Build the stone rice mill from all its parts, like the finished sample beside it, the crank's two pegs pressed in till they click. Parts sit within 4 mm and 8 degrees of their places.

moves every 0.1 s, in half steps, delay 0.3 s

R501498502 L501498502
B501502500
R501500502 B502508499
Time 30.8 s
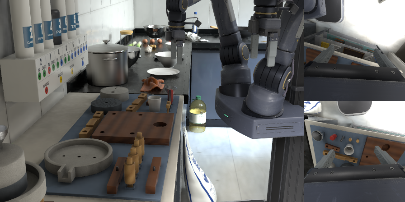C518 R526584647500600500515500401110e573506706 L583562537500600500515500401110e633506597

B504515498
B507523497
B509531497
B511538496
B513544495
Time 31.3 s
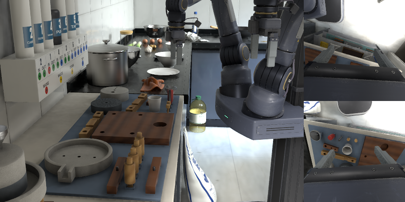C518 R525584644500600500514500401110e573506703 L582562533500600500514500401110e633506594

B515549494
B517555493
B518559493
B518562493
B519565493
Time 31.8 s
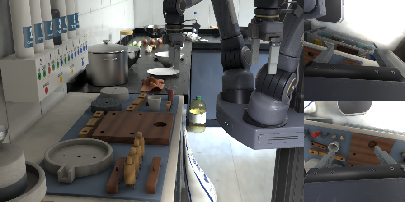C518 R521584621500600500512500401110e571506682 L576562510500600500513500401110e628506571

B520566492
B521568492
B520567492
B519566492
B519564493
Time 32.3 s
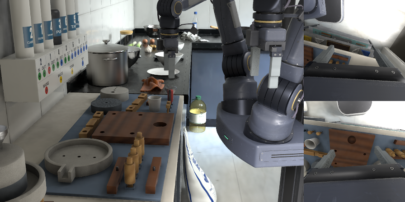C518 R515584588500600500510500400110e566506648 L566562475500600500510500400110e621506535

B519561493
B518558493
B516554494
B515551494
B513544495
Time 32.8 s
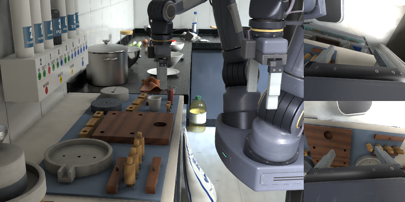C518 R507584554500600500507500400110e560506612 L556562439500600500507500400110e612506498

B511538496
B509530496
B507524497
B505517498
B503509499
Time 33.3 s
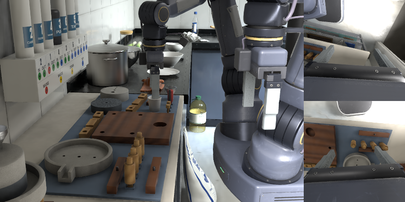C518 R502584531500600500505500400110e555506587 L548562416500600500505500400110e605506472

hold
hold
hold
hold
hold
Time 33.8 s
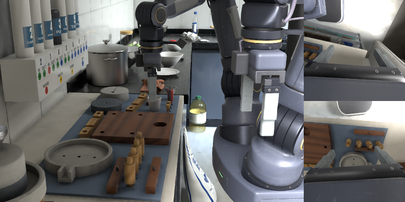C518 R500584526500600500504500400110e554506579 L546562410500600500504500400110e602506464

hold
hold
R496520508500492500460
R486544515500484500460
R478566521500478500460
R475578523498474501500
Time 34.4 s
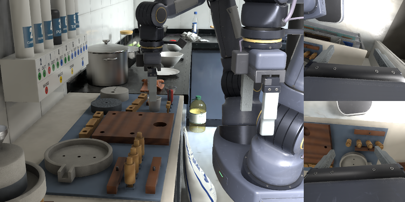C518 R500584526500600500504500400110e554506579 L546562410500600500504500400110e602506464

R473584525498470501460
R473582525500470500461
R478568521501476502500
R485552516500482503500
R493528510498490501500
